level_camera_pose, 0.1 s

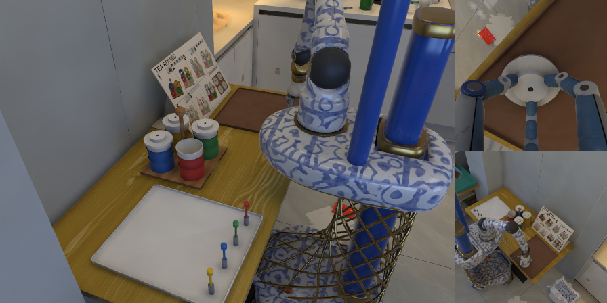R 273 800 1336, 1 100 0, -100 1 5, 44, tips 0 -30 146, 25 15 145, -26 16 145. Base. Camera 1558, -1 60 80, 100 1 0
R568700584501600500400501505044t500500500i500500500m500500500 B500500500

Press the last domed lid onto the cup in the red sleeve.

R567694583501600500400501504029t500516495i483489492m519488492
